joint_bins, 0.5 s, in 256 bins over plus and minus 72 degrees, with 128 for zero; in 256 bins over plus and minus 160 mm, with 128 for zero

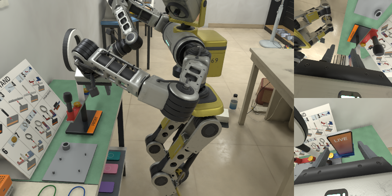R joints 119 11 -110 126 -126 96 126, 435 -33 1037, 85 -13 -51, -15 -99 -1, 90. L joints 92 68 -75 103 122 -92 -59, 397 245 1047, -8 -49 -87, 99 -16 0, 50. Torso joints 379. Base. Camera 324 1006 1472, -11 -85 -52, -99 12 1

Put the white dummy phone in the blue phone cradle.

136 121 132 140 141 134 144 208 128 128 128 128 128 128 128 116 129 128 128 128
